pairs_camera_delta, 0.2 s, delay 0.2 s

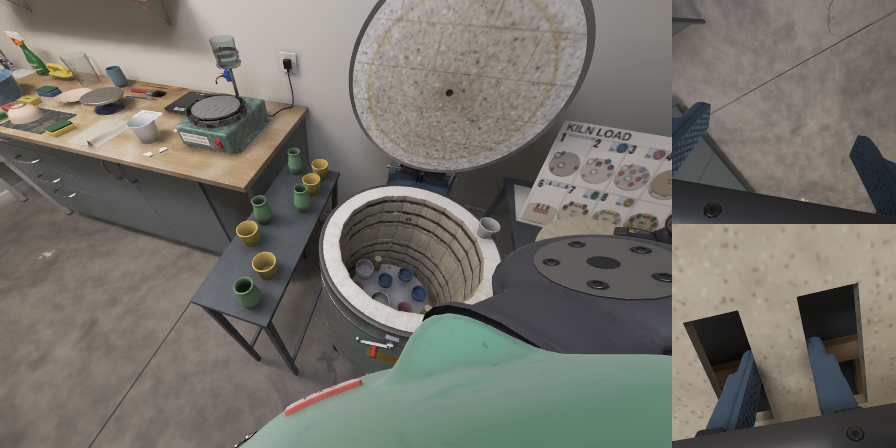R 780 138 719, 0 64 76, 26 -74 62, 36. L -870 104 191, 0 64 77, -87 38 -32, 110. Base. Head -30 50. Camera 1266, 0 -64 -77

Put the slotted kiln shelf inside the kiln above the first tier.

R: position x=-85 y=-26 z=+13 rotation rx=+0.1 ry=-0.8 rz=-0.2 grip=-36 | L: position x=-2 y=+2 z=+1 rotation rx=+0.1 ry=+0.1 rz=-0.1 | base forward=+0 left=+0 turn_left=+0.0
